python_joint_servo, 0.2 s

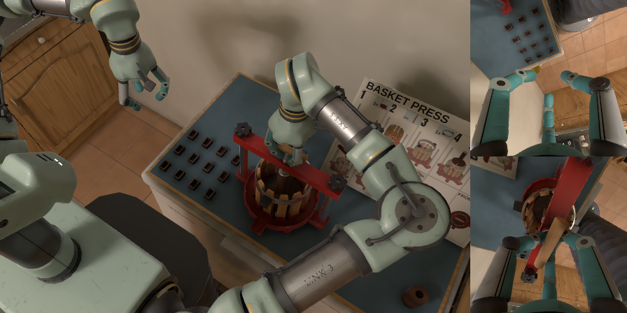R joints 107 33 -90 103 -114 118 40, 473 -142 274, 0 0 -100, -99 16 0, 13, tips 0 -15 147, 14 7 147, -10 10 147. L joints 132 42 -106 116 -92 108 -140, 392 190 340, 0 -1 -100, -100 -10 0, 46, tips 0 31 146, 27 -16 147, -27 -15 147. Torso joints 404. Base. Camera 46 -311 990, 42 31 -85, 56 -83 -3
right.servo_j([1.876, 0.583, -1.575, 1.792, -1.982, 2.059, 0.691])
right.gripper.move(0.013)
right.move_thumb(0.000, -0.015, 0.147)
right.move_index(0.014, 0.007, 0.147)
right.move_middle(-0.010, 0.010, 0.147)
left.servo_j([2.297, 0.738, -1.845, 2.022, -1.610, 1.888, -2.443])
left.gripper.move(0.046)
left.move_thumb(0.000, 0.031, 0.146)
left.move_index(0.027, -0.016, 0.147)
left.move_middle(-0.027, -0.015, 0.147)
torso.move(0.404)
base.move(0.000, 0.000, 0.000)

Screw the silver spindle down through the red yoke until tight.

right.servo_j([1.877, 0.583, -1.576, 1.793, -1.981, 2.060, 0.690])
right.gripper.move(0.023)
right.move_thumb(0.000, 0.012, 0.130)
right.move_index(-0.019, -0.011, 0.121)
right.move_middle(0.021, -0.012, 0.119)
left.servo_j([2.298, 0.738, -1.844, 2.024, -1.609, 1.888, -2.441])
left.gripper.move(0.045)
left.move_thumb(0.000, 0.030, 0.146)
left.move_index(0.027, -0.015, 0.147)
